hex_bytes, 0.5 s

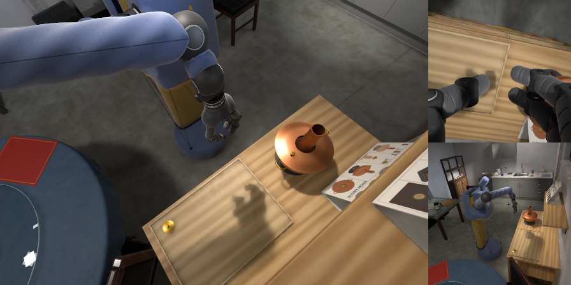R -10 605 316, 12 99 -1, 70 -7 71, 24, tips 0 -24 176, 15 23 178, -15 23 178. Base. Camera 978, -7 91 41, 100 8 0

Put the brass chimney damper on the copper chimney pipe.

8291E5AE97DF80E88AD7A800800800800800800800800800800800800
